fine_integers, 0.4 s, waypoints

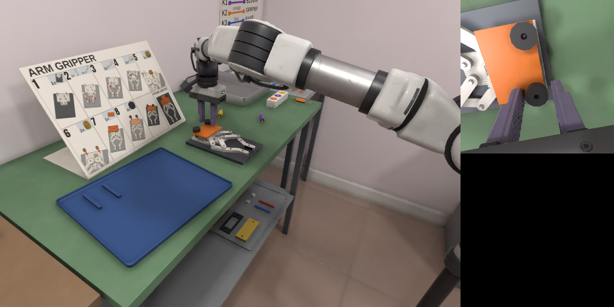R 870 -196 57, 0 0 -100, 100 5 0, 32. Base. Camera 362 499 467, 43 -73 -53, -85 -53 4
86959,-19565,5658,-21629,-22782,77,3221,0,0,0

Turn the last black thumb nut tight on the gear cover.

86917,-19650,5585,-21629,-22789,70,22,-5,1,0
